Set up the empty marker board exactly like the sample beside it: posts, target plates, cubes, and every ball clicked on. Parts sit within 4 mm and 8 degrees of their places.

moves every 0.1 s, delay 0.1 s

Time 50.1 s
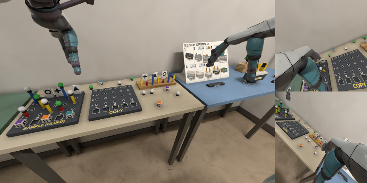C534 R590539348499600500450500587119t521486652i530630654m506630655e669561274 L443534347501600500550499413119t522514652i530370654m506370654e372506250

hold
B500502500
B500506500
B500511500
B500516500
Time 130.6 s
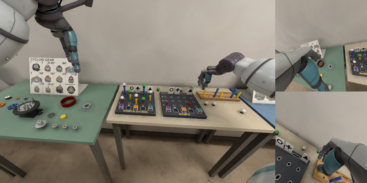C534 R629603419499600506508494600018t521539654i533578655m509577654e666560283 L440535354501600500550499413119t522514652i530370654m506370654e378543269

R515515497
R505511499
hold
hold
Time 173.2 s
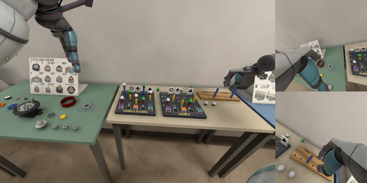C534 R668596410499600507507493600019t521538653i534577655m509578654e670562269 L440535353501600500550500413119t522514652i530370654m506370654e379543269

R544505512499500499500e497492516
R528512507499501499500
R513514503
R504508501
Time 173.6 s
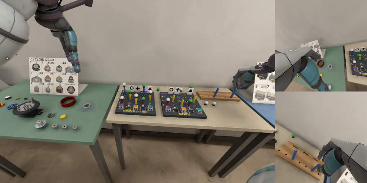C534 R684599414500600505508495600019t521538653i534577655m509578654e669559274 L440535353501600500550499413119t522514652i530370654m506370654e379543268

hold
R499500500500500500500
hold
hold
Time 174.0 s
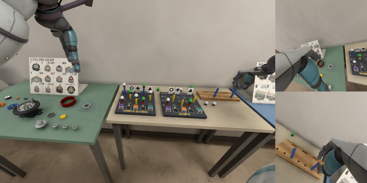C534 R684600414500600505508495600019t521538653i534577655m509578654e669559274 L440535353501600500550499413119t522514652i530370654m506370654e379543269

R500510500
R500520500t500502500i500498500m500498500
R500523500t500505500i500494500m500495500
R500521500
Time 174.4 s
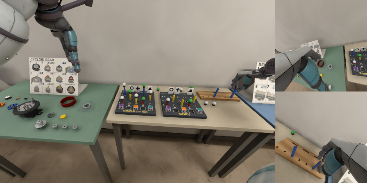C534 R684608414500600505508495600012t521541653i534573655m509574655e669560273 L440535353501600500550499413119t522514652i530370654m506370654e379543269

R500513500t500505500i500494500m500495500
Rt500504500i500494500m500495500
Rt500504500i500494500m500495500
Rt500499500i500495500m500498500
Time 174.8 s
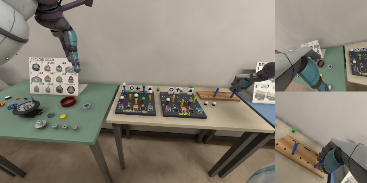C534 R684610414500600505508495600004t521545654i534568655m509570655e669561273 L440535353501600500550499413119t522514652i530370654m506370654e379543269

Rt500504499i499498499m500499499
R500499500t501509497i499498498m500497498
R500491500t501511497i499498498
R500480500t501507498
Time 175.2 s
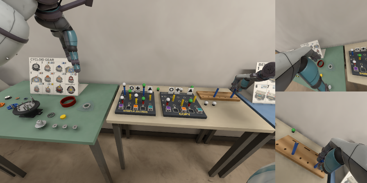C534 R684608414500600505508495600002t521546653i534567655m509570655e669561273 L440535353501600500550499413119t522514652i530370654m506370654e379543269

R499468500i499496499m500496498e500494502
R497460500e500492503
R492454500e499493505
R486453500t500508498m499495498e499492507
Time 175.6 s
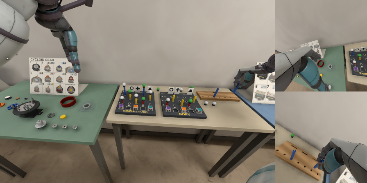C534 R681590414500600505508495600002t522546653i534567655m509570654e669559275 L440535354501600500550499413119t522514652i530370654m506370654e378543269

R475457501t501509497i499496498e499491508
R464466501t501510497i499495498
R455480501m500495498
R450495500
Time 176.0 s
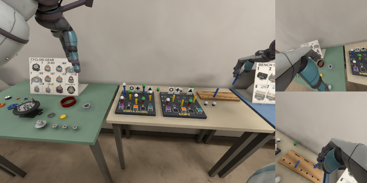C534 R665578415500600505508495600000t522547653i534566654m509569654e668557277 L440535354501600500550499413119t522514652i530370654m506370654e379543269

R449506500
R449513501e500497501
R449516501e500494502
R449517500
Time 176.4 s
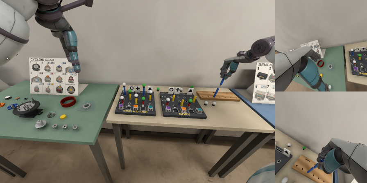C534 R645582415500600505508495600000t522547653i534566654m509569654e668556277 L440535353501600500550499413119t522514652i530370654m506370654e379543269

R450516500
R450517500
R450517501
R450517501
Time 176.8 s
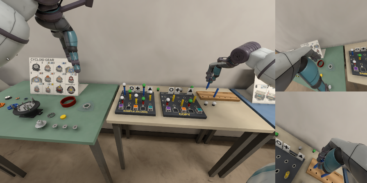C534 R621590415500600505508495600000t522547653i534566654m509569654e667554282 L440535354501600500550499413119t522514652i530370654m506370654e379543269

R451517500
R451518500
R453519500
R458520500
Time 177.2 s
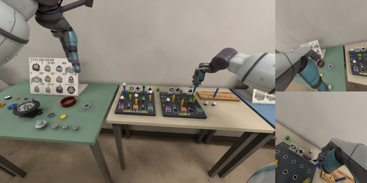C534 R600599415500600505508495600000t522547653i534566654m509569654e664550290 L440535354501600500550499413119t522514652i530370654m506370654e379543269

R471520500
R484518500
R494511500t499509497i499497499m500494497
hold
